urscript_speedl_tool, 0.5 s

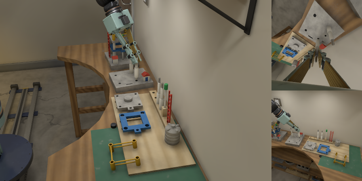R -5 615 1299, 42 82 -39, 68 0 74, 13. Camera 772, 0 53 85, 100 1 0

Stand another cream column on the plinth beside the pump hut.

speedl(in_tool([0.010, -0.001, 0.008, -0.01, -0.02, 0.01]), a=5)
rq_move(255)
